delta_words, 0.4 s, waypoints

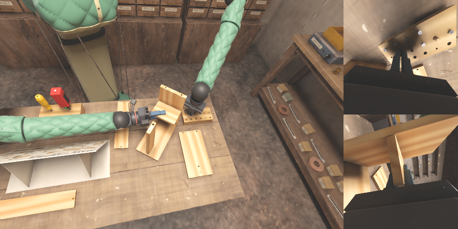R 51 710 426, 97 0 25, 0 -100 0, 16. L 219 813 505, 0 100 0, 87 0 -49, 6. Base. Camera 868, 11 85 51, 99 -13 0

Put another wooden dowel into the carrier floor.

R right 1 down 1 tipaway 0 close 16 L right 1 up 36 tipaway 0 close 6 B500500500
